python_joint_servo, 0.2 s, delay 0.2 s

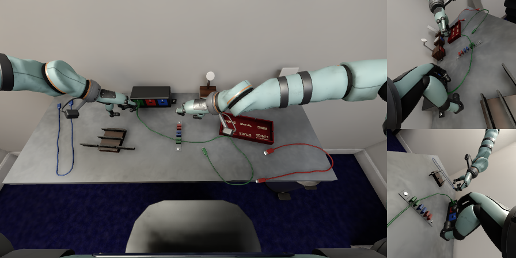R joints 92 53 -94 117 47 -21 33, 455 18 92, 30 24 -92, 8 96 27, 16, tips 14 19 90, 14 60 92, 5 36 63. L joints 117 77 -135 109 -30 26 99, 471 243 82, -1 0 -100, -35 94 0, 21, tips 13 -16 90, 14 -62 91, 5 -36 62. Torso joints 209. Base. Head 0 50. Camera 155 1 514, 51 0 -86, 0 -100 0
right.servo_j([1.598, 0.927, -1.642, 2.041, 0.828, -0.371, 0.584])
right.gripper.move(0.016)
right.move_thumb(0.014, 0.019, 0.090)
right.move_index(0.014, 0.060, 0.092)
right.move_middle(0.005, 0.036, 0.063)
left.servo_j([2.050, 1.340, -2.362, 1.897, -0.524, 0.462, 1.726])
left.gripper.move(0.021)
left.move_thumb(0.013, -0.016, 0.090)
left.move_index(0.014, -0.062, 0.091)
left.move_middle(0.005, -0.036, 0.062)
torso.move(0.209)
base.move(0.000, 0.000, 0.000)
head.move(-0.002, 0.871)

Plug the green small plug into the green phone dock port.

right.servo_j([1.912, 0.761, -2.045, 1.987, 0.310, 0.118, 0.930])
right.gripper.move(0.017)
right.move_index(0.014, 0.059, 0.092)
right.move_middle(0.005, 0.037, 0.063)
left.servo_j([2.059, 1.343, -2.366, 1.901, -0.526, 0.464, 1.728])
torso.move(0.208)
